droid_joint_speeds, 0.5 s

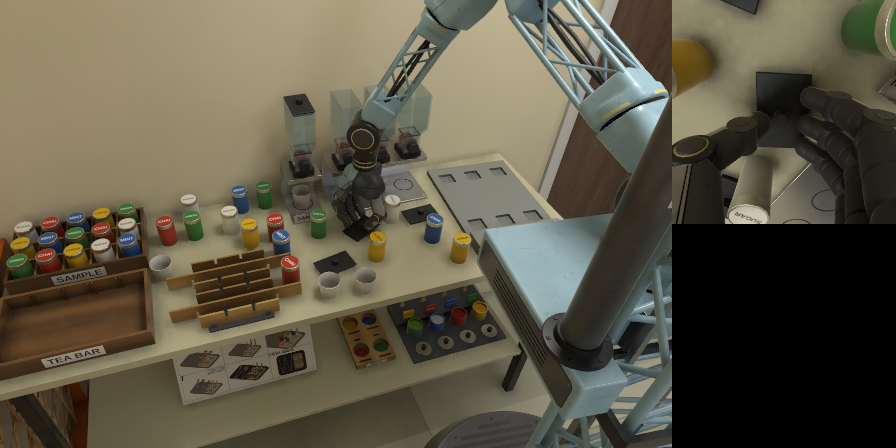R joints -13 60 21 101 -43 27 28, 626 320 40, 0 0 -100, 81 59 0, 27, tips 0 -26 175, 30 24 178, 0 25 178, -30 24 178. Torso joints 608. Base. Camera -402 600 962, 73 -15 -66, -19 -98 1

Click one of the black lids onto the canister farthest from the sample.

[-0.01, 0.02, -0.01, -0.01, 0.00, -0.01, 0.00, 0.82, 0.000, 0.000, 0.000, 0.000, 0.000, 0.000, 0.000, 0.000, 0.000, 0.000, 0.000, 0.000, 0.000, 0.000, 0.000, 0.000]
